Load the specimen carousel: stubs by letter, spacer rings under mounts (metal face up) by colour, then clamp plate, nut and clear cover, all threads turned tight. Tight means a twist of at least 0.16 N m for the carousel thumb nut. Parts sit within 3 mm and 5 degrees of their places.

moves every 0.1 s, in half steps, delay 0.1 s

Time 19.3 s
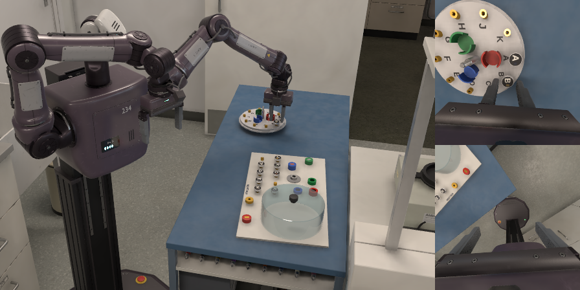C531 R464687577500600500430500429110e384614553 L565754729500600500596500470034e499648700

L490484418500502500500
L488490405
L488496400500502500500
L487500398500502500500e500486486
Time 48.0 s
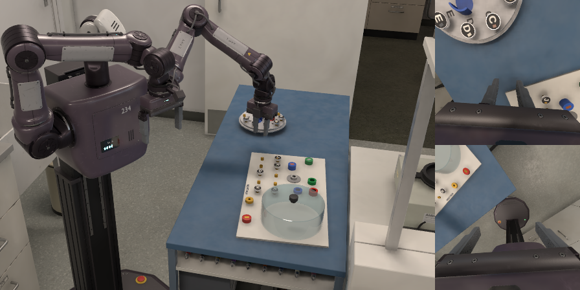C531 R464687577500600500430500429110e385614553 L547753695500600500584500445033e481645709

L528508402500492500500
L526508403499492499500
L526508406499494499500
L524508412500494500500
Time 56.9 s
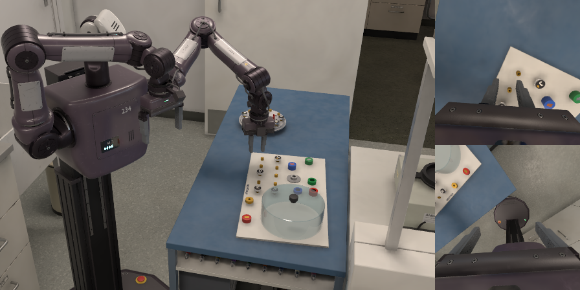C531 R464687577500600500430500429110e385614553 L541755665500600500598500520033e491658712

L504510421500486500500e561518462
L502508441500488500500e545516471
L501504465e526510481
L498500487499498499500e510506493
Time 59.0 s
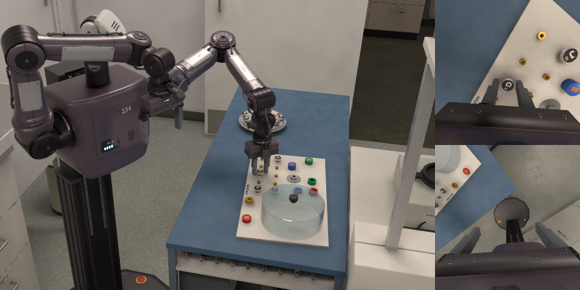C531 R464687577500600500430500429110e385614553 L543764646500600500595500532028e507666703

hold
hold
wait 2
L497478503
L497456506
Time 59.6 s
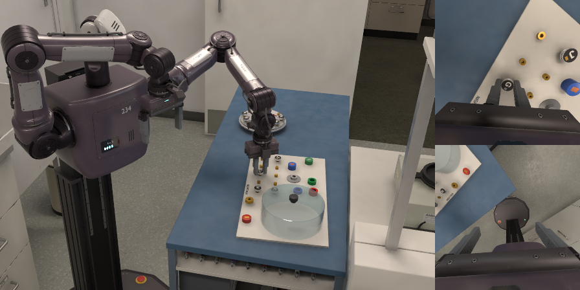C531 R464687577500600500430500429110e385614553 L543764646500600500595500532023e507666703

L496448527
L495448551
L494456575
L495466595
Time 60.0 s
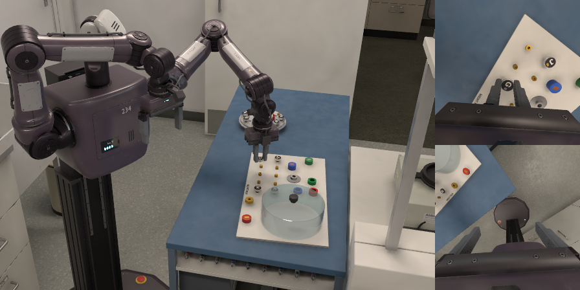C531 R464687577500600500430500429110e384614553 L542753653500600500595500532023e499657705

L494474605
L494478605
L494484605
L495488606
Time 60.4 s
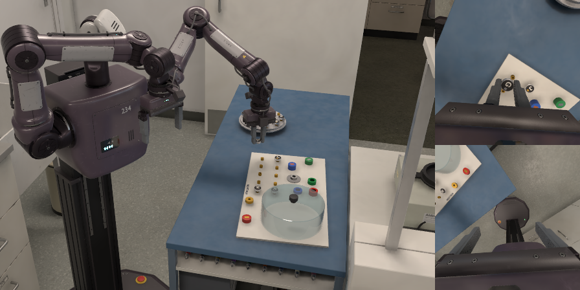C531 R464687578500600500430500429110e385614553 L542748676500600500595500532023e483646709

L495490606
L495492606
L494496608
L494498605
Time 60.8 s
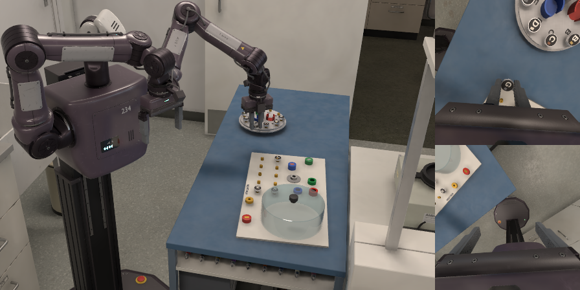C531 R464687577500600500430500429110e385614553 L541746700500600500595500532023e474642710

L494500605
L495500606
L495502606
L494506605
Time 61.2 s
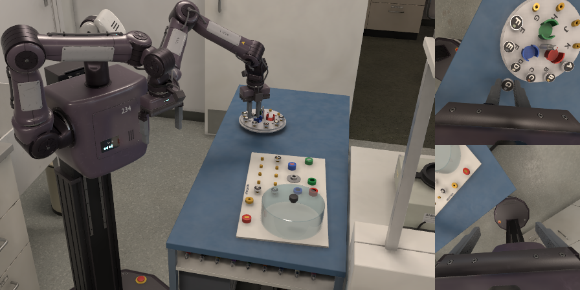C531 R464687577500600500430500429110e385614553 L540747727500600500595500532023e473642710

L494510605
L494512605
L493516596
L495518586
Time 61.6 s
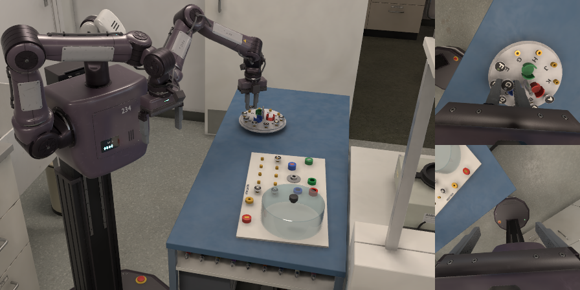C531 R464687577500600500430500429110e385614553 L539749747500600500595500532023e477645711

L496522562
L497522538
L496512516
L497502503
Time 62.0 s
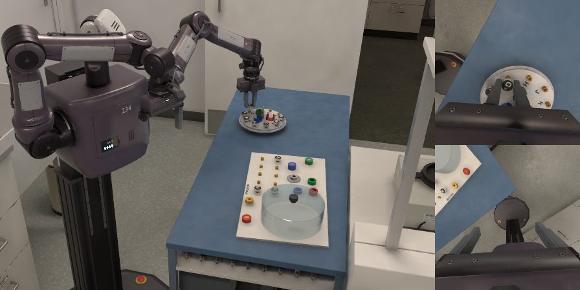C531 R464687578500600500430500429110e385614553 L539754759500600500595500532023e482651713

L497498500500502500500
hold
L497498500500500500500
L499500499
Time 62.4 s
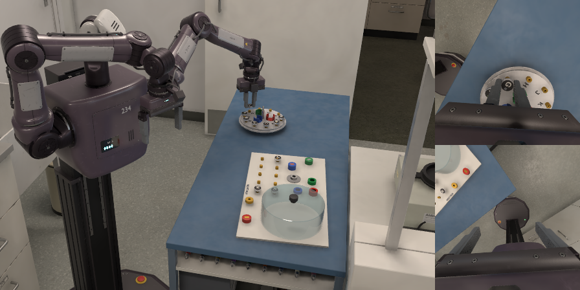C531 R464687577500600500430500429110e385614553 L539754759500600500595500531023e483652713

L497504497
L497508497
L497512500
L497514500
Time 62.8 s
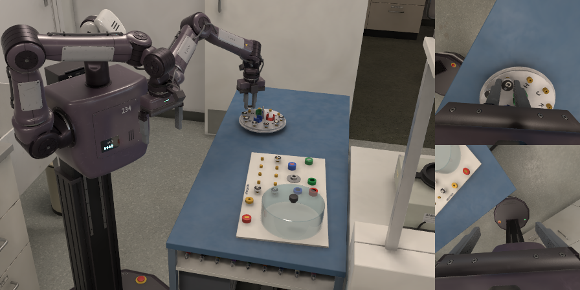C531 R464687577500600500430500429110e385614553 L539756759500600500595500531023e483653713

L497512500
L497508500
L497504500
hold
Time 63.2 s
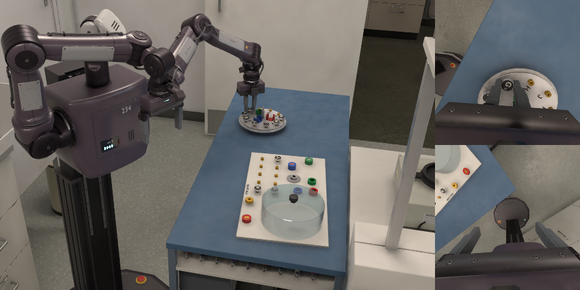C531 R464687577500600500430500429110e385614553 L539758759500600500595500531023e483654714

hold
hold
L497502500500500500510
hold
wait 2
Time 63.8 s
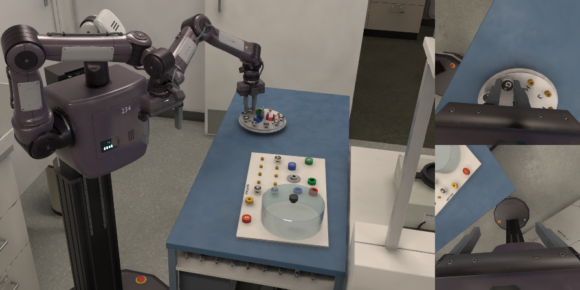C531 R464687577500600500430500429110e385614553 L539758759500600500595500531024e483654714

hold
hold
L497484497
L496466496
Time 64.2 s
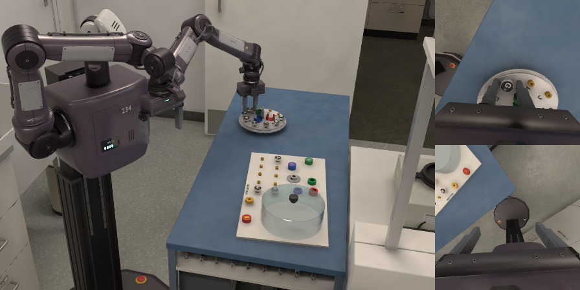C531 R464687578500600500430500429110e385614553 L539759759500600500595500531033e483654714

L495456485
L498456462
L499462435
L497470411
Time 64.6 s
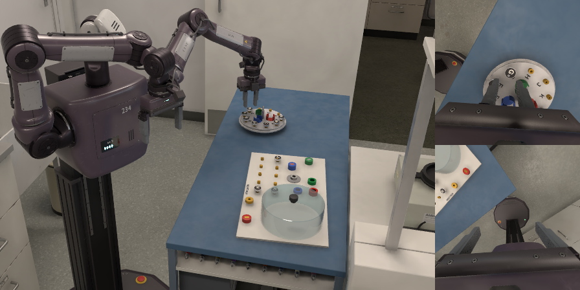C531 R464687577500600500430500429110e385614553 L539750753500600500595500531033e480648712

L495480398
L496488394
L498494395
L498498395
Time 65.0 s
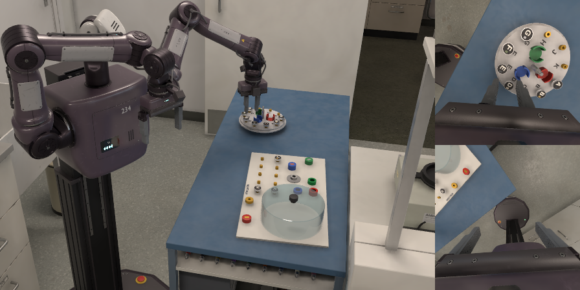C531 R464687577500600500430500429110e385614553 L539746731500600501595500531033e473642710

L496500394
L498500393
L496502394
L495504393
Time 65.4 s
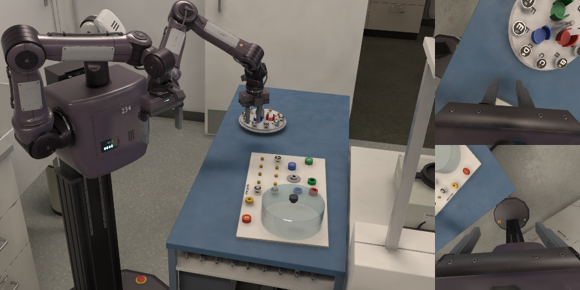C531 R464687577500600500430500429110e385614553 L539747707500600501595500531033e471641710

L496506394
L498508393
L498508393
L496508394
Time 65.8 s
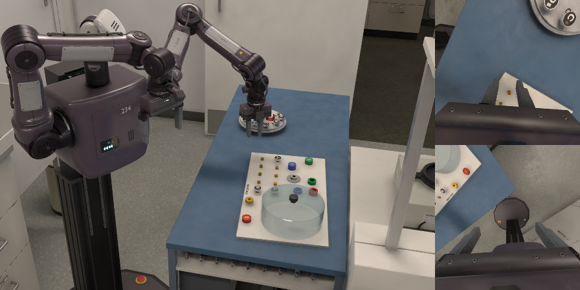C531 R464687577500600500430500429110e385614553 L539748683500600501595500531033e476644710

L496508394
L496510394e566532486
L498512395
L498512395
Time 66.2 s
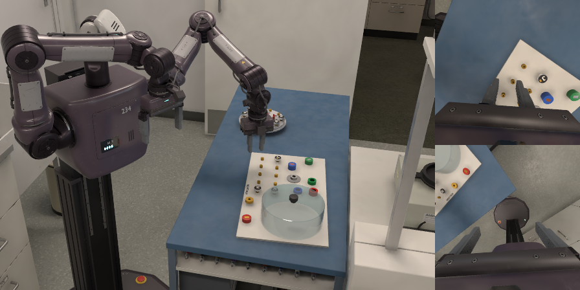C531 R464687577500600500430500429110e385614553 L539751660500600501595500531033e489650709

L497510402e573540467
L497510417e563532463
L497508428e554532464
L497508431499500499500e544504454
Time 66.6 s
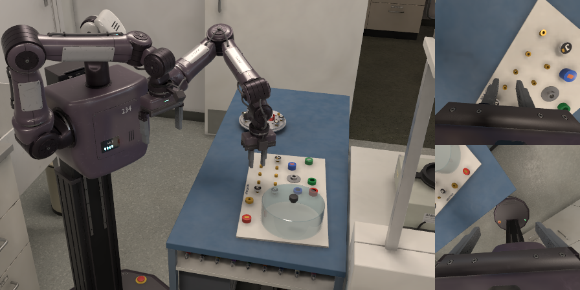C531 R464687577500600500430500429110e385615553 L539754638500600501595500531033e508661700

L497508434e536468437
L497508434e531462430
L497510439
L496512452
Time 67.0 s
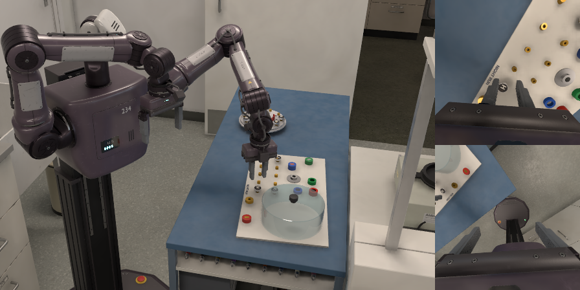C531 R464687577500600500430500429110e385614553 L539756625500600501595500531033e513656689

L495508473
L497500492
hold
hold
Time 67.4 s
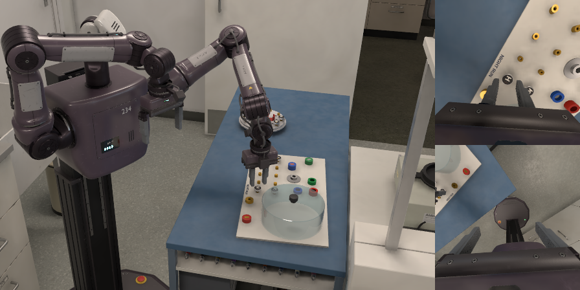C531 R464687577500600500430500429110e385614553 L539757620500600500595500531033e516654682

hold
hold
L497506500
L496514501
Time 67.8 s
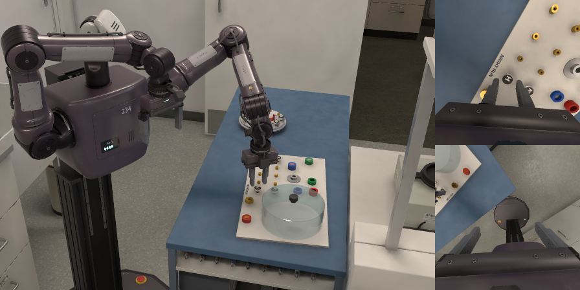C531 R464687577500600500430500429110e385614553 L539758620500600500595500531033e516654682

L497520503
L499522501
L497520500
L497514500
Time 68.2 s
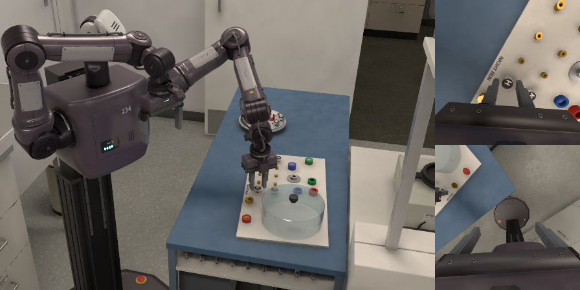C531 R464687577500600500430500429110e385614553 L539763620500600500595500531033e517655681

L497506500
hold
hold
L497498500500500500467
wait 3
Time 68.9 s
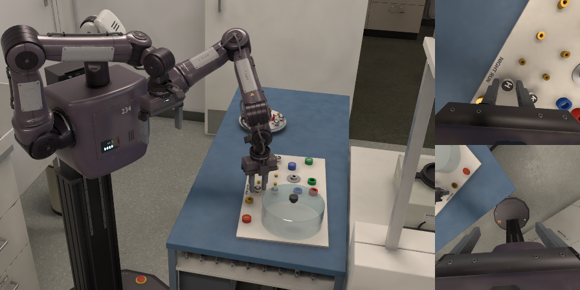C531 R464687577500600500430500429110e385614553 L539764620500600500595500531033e518656680

hold
hold
hold
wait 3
L496478501
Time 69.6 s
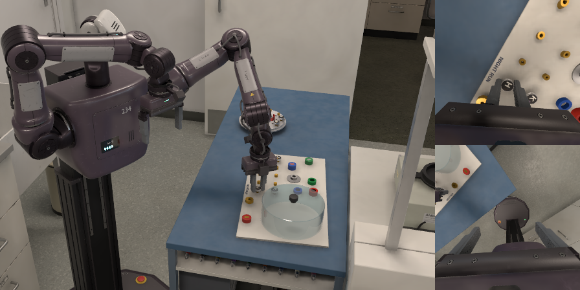C531 R464687577500600500430500429110e385614553 L539764620500600500595500531023e518656680

L497456506
L501446528
L502446552
L501454571e460506564
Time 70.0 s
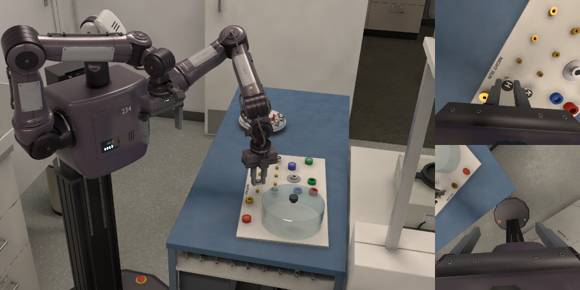C531 R464687577500600500430500429110e385614553 L539755624500600500595500531023e513656690

L502464579500502500500e449478551
L503468589e437460542
L505468599e430460541
L506472603e429466537
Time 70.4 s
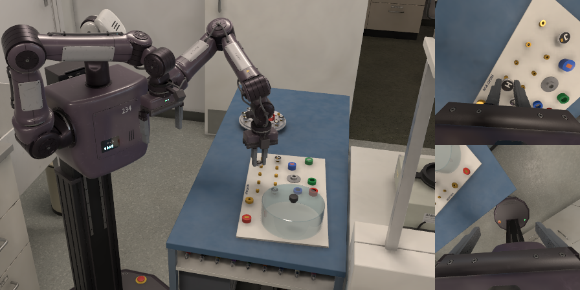C531 R464687578500600500430500429110e385614553 L540748639500600499595500530023e503651699

L505476605501502501500e431466525
L505478607
L506480606501502499500
L505484605
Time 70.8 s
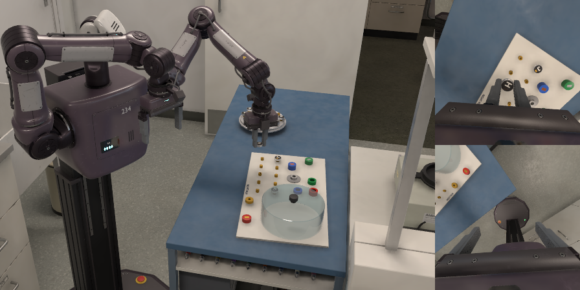C531 R464687577500600500429500429110e385615553 L542742666499600499596501529023e484643706

L505484605
L506486606500502500500e472502515
L506490606e480506515
L506492606e487498504
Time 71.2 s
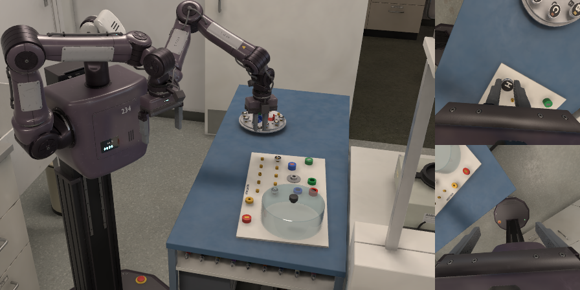C531 R464687577500600500430500429110e385614553 L544740686500600499596500528023e477641708

L506492606503502500500
L505494605
L505496605
L506500606
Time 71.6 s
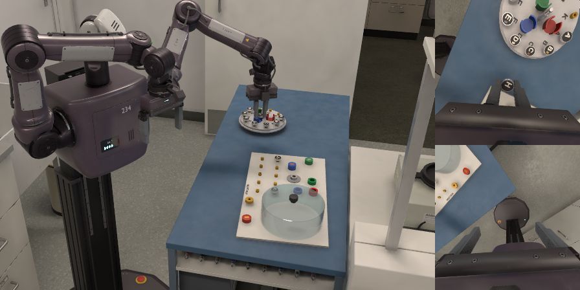C531 R464687577500600500430500429110e385614553 L545739710499600500596501527023e475640708

L506504606501502499500
L506506606
L505510605500502500500
L505516605
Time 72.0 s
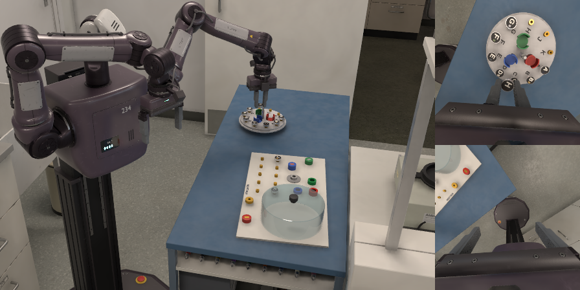C531 R464687577500600500430500429110e385614553 L547740733500600500597500526023e479642708

L505522602
L505532593501502499500
L504544579
L501548557
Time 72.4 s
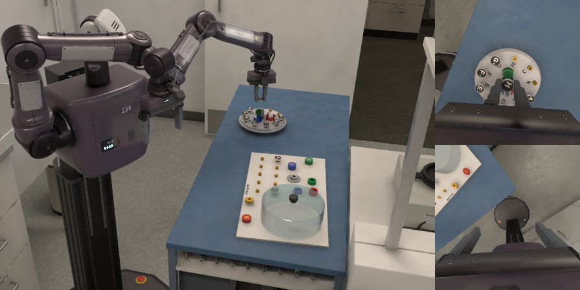C531 R464687577500600500430500429110e385614553 L549746758500600499597501525023e491654710

L501542531
L499528510
L497510500
hold
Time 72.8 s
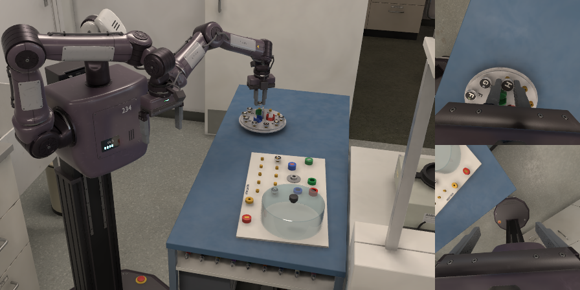C531 R464687577500600500430500429110e384614553 L550755764500600500597500525023e493660711

hold
hold
L497504500
L497508500
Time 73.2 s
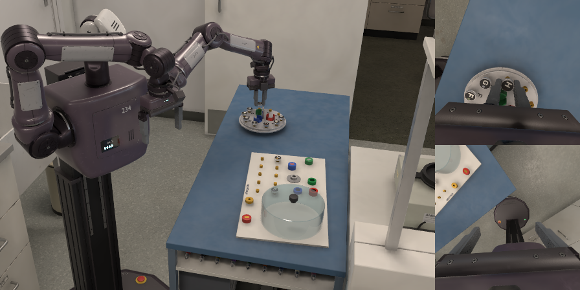C531 R464687577500600500430500429110e385614553 L550755764500600500597500525023e494660711

L497512497
L497514497
L496512499
L497508500
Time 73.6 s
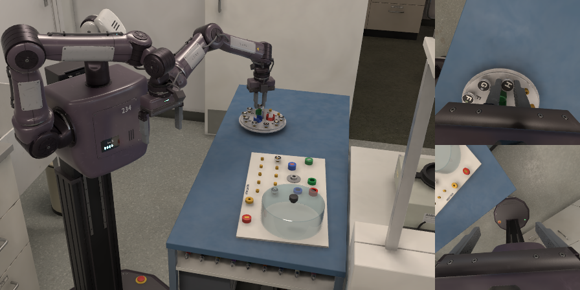C531 R464687577500600500430500429110e385614553 L550757764500600500597500525023e494661712

L497504500
hold
hold
hold
L497500500500502500510
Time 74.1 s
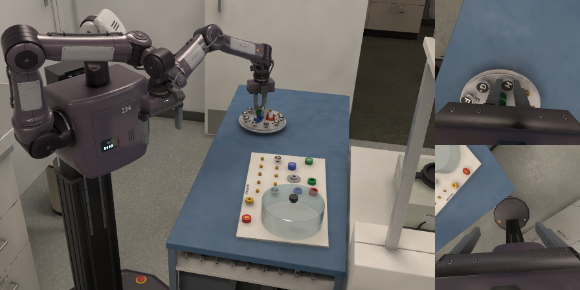C531 R464687577500600500430500429110e385614553 L550759764500600500597500525023e494662712

hold
hold
hold
hold
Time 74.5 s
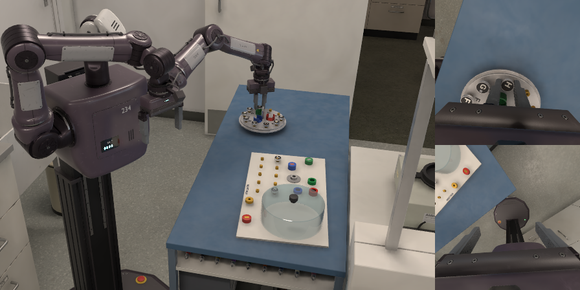C531 R464687577500600500430500429110e385614553 L550759764500600500597500524030e494662712

hold
L496486499
L497466497
L497450489
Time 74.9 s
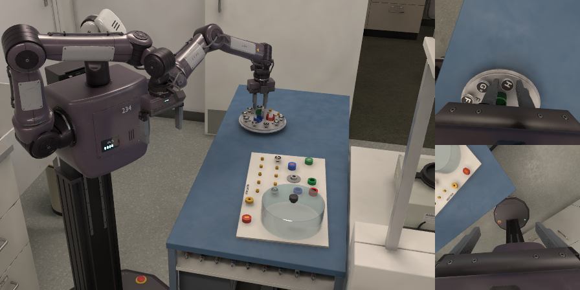C531 R464687578500600500430500429110e385614553 L550756764500600500597500524033e494660712

L499444472
L503446450
L504458426
L507474409500502500500
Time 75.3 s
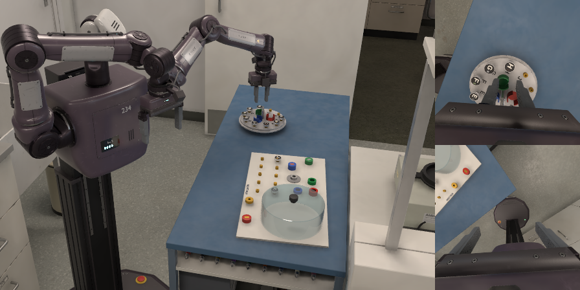C531 R464687577500600500430500429110e385614553 L551745753500600500597500524033e489651709

L509486401
L509496398500502500500
L509502398
L508506399497502500500
